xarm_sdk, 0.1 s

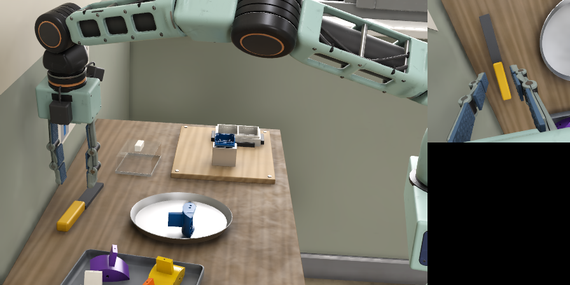R 684 11 904, 1 -18 -98, -100 -4 0, 46. Base. Camera 215 1124 1427, 18 -92 -36, -98 -21 5
arm.set_servo_cartesian([684.2, 10.9, 903.8, -179.9, -10.3, -87.7])
arm.set_gripper_position(283)
base.move(0.0, 0.0, 0.0)

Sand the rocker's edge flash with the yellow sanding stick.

arm.set_servo_cartesian([684.2, 10.9, 903.9, -179.6, -9.9, -87.7])
arm.set_gripper_position(259)
base.move(-0.1, -0.2, 0.0)
